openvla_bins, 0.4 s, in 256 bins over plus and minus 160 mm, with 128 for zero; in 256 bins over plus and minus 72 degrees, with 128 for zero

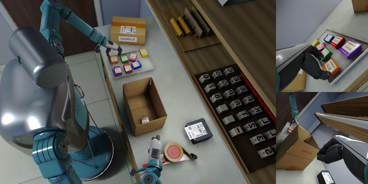R 80 238 937, 9 -8 99, 20 -97 -10, 0, tips 15 41 124, 21 51 126, 5 49 125. L -174 -267 1395, -4 49 87, -98 17 -14, 57, tips 15 -11 124, 21 -82 125, 4 -83 125. Base. Camera 1161, 4 -49 -87

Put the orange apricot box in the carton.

128 128 128 128 128 128 0 128 128 128 128 128 128 128 128 128 126 136 144 128 127 126 151 128 128 128 128 128 128 128 128 128 128 128 128
